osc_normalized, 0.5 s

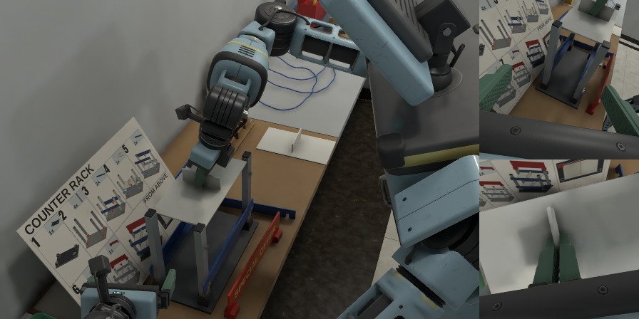R 492 -14 252, 29 -8 -96, -26 -97 0, 4. L 551 266 264, 5 -91 -40, -100 -5 -1, 110. Base. Camera 294 826 986, 10 -78 -62, -99 -13 -1

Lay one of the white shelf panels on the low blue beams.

[0.003, 0.000, -0.492, 0.002, -0.012, 0.001, 1.00, 0.000, 0.000, 0.000, 0.000, 0.000, 0.000, -1.00, 0.000, 0.000, 0.000]
